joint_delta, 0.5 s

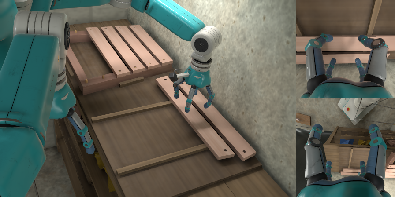R joints 92 21 -62 112 96 -100 20, 290 12 1060, 0 0 -100, 0 100 0, 126, tips 0 -73 123, 72 0 123, 0 72 123, -72 0 123. L joints 64 70 -75 74 93 -75 13, 502 474 883, -3 1 -100, -100 6 3, 82, tips 0 47 123, 48 0 123, 0 -48 123, -48 0 123. Torso joints 469. Base. Camera 543 -377 1508, -17 78 -60, 96 28 9

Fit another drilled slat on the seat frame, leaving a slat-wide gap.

L495494499495496508499501t500500500i500500500m500499500r500500500 B500500500
